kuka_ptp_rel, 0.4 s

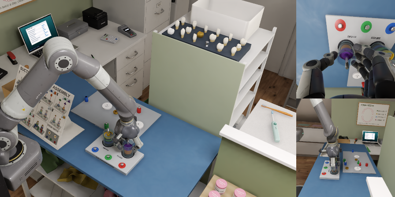R joints 45 35 5 112 -5 32 -134, 469 -323 84, 11 1 -99, 14 99 2, 51, tips 0 -36 176, 30 31 177, 0 38 179, -30 30 178. Torso joints 871. Base. Camera -502 -842 1274, 71 31 -63, 44 -90 4

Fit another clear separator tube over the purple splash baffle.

GRIP(65.7)
SET_thumb({thumb_x 0.0, thumb_y -10.8, thumb_z 0.3})
SET_index({index_x 0.0, index_y 10.7, index_z -0.3})
SET_middle({middle_x 0.0, middle_y 11.5, middle_z 0.3})
SET_ring({ring_x 0.0, ring_y 12.5, ring_z 0.0})
